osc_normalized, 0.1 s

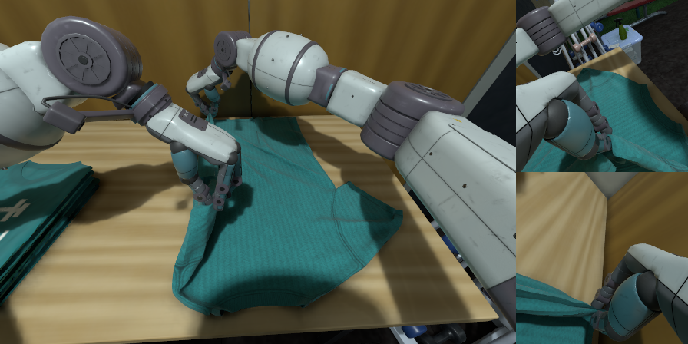R 964 141 70, 30 -1 -95, 24 97 7, 1, tips 22 38 153, 30 59 153, 6 59 154. L 502 60 134, -16 0 -99, -3 100 0, 0, tips 22 -45 154, 30 -63 155, 6 -60 154. Base. Head -3 44. Camera 260 -4 431, 72 -4 -70, -5 -100 0

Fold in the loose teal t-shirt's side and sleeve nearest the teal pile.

[-0.001, -0.031, -0.014, 0.011, -0.024, 0.001, 1.00, 0.000, 0.000, 0.000, 0.000, 0.000, 0.000, 0.000, 0.000, 0.000, 0.004, -0.065, -0.037, -0.001, 0.034, -0.001, 1.00, 0.000, 0.000, 0.000, 0.000, 0.000, 0.000, 0.000, 0.000, 0.000, 0.000, 0.000, 0.000, 0.000, 0.000]
